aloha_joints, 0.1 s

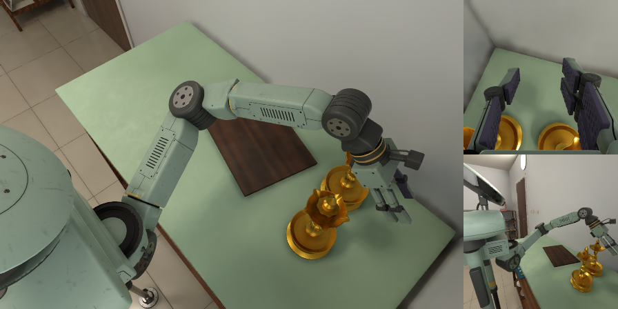R joints -28 107 64 94 69 68 0, 710 -342 279, 19 -69 -70, -96 -27 0, 52. Torso joints 620. Base. Camera 278 -312 901, 34 40 -85, 75 -66 -1
[-0.487, 1.872, 1.125, 1.634, 1.207, 1.180, 0.005, 0.43, 0.620, 0.000, 0.000, 0.000]

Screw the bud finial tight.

done
